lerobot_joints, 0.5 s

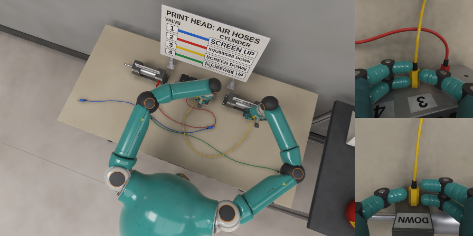R joints 101 67 -61 85 90 -97 -53, 582 -268 36, 0 -1 -100, -7 100 -1, 17, tips 0 -18 129, 12 16 130, -12 17 130. L joints 131 31 -100 65 106 -90 -35, 585 46 37, 1 26 -97, 5 96 26, 9, tips 0 15 130, 12 -10 131, -12 -12 131. Torso joints 380. Base. Camera 162 -3 1238, 23 9 -97, 34 -94 -1
{"right_j1.pos": 101.1, "right_j2.pos": 67.0, "right_j3.pos": -61.3, "right_j4.pos": 84.9, "right_j5.pos": 90.2, "right_j6.pos": -96.7, "right_j7.pos": -52.6, "right_grip.pos": 14, "right_thumb_x.pos": 0.0, "right_thumb_y.pos": -17.8, "right_thumb_z.pos": 129.2, "right_index_x.pos": 11.5, "right_index_y.pos": 16.3, "right_index_z.pos": 130.4, "right_middle_x.pos": -11.5, "right_middle_y.pos": 16.5, "right_middle_z.pos": 130.4, "left_j1.pos": 131.0, "left_j2.pos": 30.8, "left_j3.pos": -100.1, "left_j4.pos": 65.1, "left_j5.pos": 106.1, "left_j6.pos": -89.9, "left_j7.pos": -35.2, "left_grip.pos": 7, "left_thumb_x.pos": 0.0, "left_thumb_y.pos": 15.0, "left_thumb_z.pos": 130.2, "left_index_x.pos": 11.5, "left_index_y.pos": -9.8, "left_index_z.pos": 131.0, "left_middle_x.pos": -11.5, "left_middle_y.pos": -11.6, "left_middle_z.pos": 131.4, "t1.pos": 379.9, "forward.pos": 0.0, "left.pos": 0.0, "turn_left.pos": 0.0}

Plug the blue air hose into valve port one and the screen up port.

{"right_j1.pos": 101.1, "right_j2.pos": 67.0, "right_j3.pos": -61.3, "right_j4.pos": 84.9, "right_j5.pos": 90.2, "right_j6.pos": -96.6, "right_j7.pos": -52.6, "right_grip.pos": 20, "right_thumb_x.pos": 0.0, "right_thumb_y.pos": -21.9, "right_thumb_z.pos": 129.4, "right_index_x.pos": 11.5, "right_index_y.pos": 20.2, "right_index_z.pos": 130.4, "right_middle_x.pos": -11.5, "right_middle_y.pos": 20.8, "right_middle_z.pos": 130.6, "left_j1.pos": 131.0, "left_j2.pos": 30.9, "left_j3.pos": -100.2, "left_j4.pos": 65.2, "left_j5.pos": 106.1, "left_j6.pos": -89.8, "left_j7.pos": -35.2, "left_grip.pos": 19, "left_thumb_x.pos": 0.0, "left_thumb_y.pos": 21.8, "left_thumb_z.pos": 129.5, "left_index_x.pos": 11.5, "left_index_y.pos": -19.8, "left_index_z.pos": 130.5, "left_middle_x.pos": -11.5, "left_middle_y.pos": -19.7, "left_middle_z.pos": 131.0, "t1.pos": 379.9, "forward.pos": 0.2, "left.pos": 0.0, "turn_left.pos": 0.0}
